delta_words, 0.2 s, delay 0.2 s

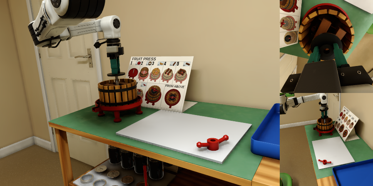R -130 163 1161, 0 100 0, -13 0 -99, 40. Base. Camera 391, -2 24 97, 100 7 0

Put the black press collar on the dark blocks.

R down 22 ccw 1 close 40
